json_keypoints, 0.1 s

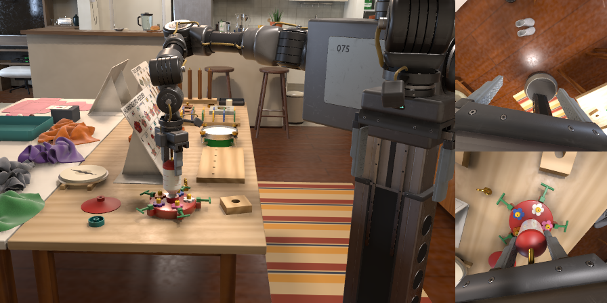R 368 -461 134, 0 0 -100, 6 100 0, 53. L 543 294 369, 0 0 -100, 0 -100 0, 110. Base. Camera 1126 559 597, -66 -69 -31, -72 69 2
{"right": {"points": [368.4, -461.8, 254.1, 366.0, -497.8, 134.0, 370.5, -425.2, 134.2]}, "left": {"points": [543.4, 294.5, 489.4, 543.4, 229.5, 369.4, 543.4, 359.5, 369.3]}, "base": [0.0, 0.0, 0.000]}

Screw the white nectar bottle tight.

{"right": {"points": [367.9, -461.1, 251.6, 354.8, -489.6, 131.6, 383.0, -433.7, 131.6]}, "left": {"points": [543.9, 293.8, 489.4, 543.9, 228.8, 369.4, 543.9, 358.8, 369.4]}, "base": [0.1, 0.0, 0.000]}
